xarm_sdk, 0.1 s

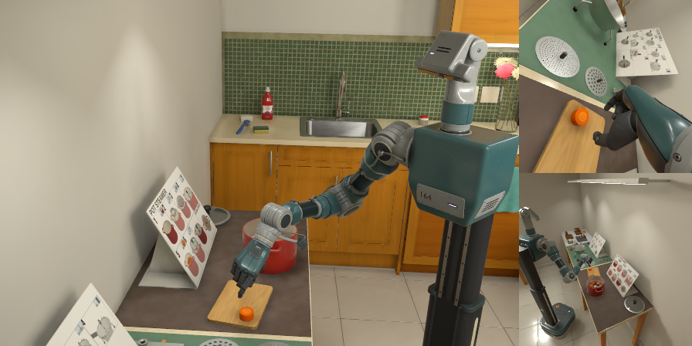R 436 -348 102, 15 -26 -95, 89 46 2, 30, tips 15 16 124, 15 78 125, 6 44 74, -10 40 66, -21 39 59. Base. Camera 1199 650 912, -59 -73 -34, -78 62 2
arm.set_servo_cartesian([436.4, -348.4, 101.6, 178.9, 17.6, 117.1])
arm.set_gripper_position(263)
arm.move_thumb(15.1, 15.9, 124.2)
arm.move_index(14.6, 77.6, 125.1)
arm.move_middle(6.3, 43.6, 74.0)
arm.move_ring(-9.8, 39.9, 65.6)
arm.move_little(-21.4, 39.2, 59.4)
base.move(0.0, 0.0, 0.0)

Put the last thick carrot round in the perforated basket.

arm.set_servo_cartesian([442.2, -342.0, 73.9, 178.4, 17.9, 117.9])
arm.set_gripper_position(264)
arm.move_thumb(15.2, 15.7, 124.2)
arm.move_index(14.6, 77.3, 125.1)
arm.move_middle(6.3, 43.6, 74.1)
arm.move_ring(-9.8, 39.9, 65.8)
arm.move_little(-20.8, 39.5, 58.6)
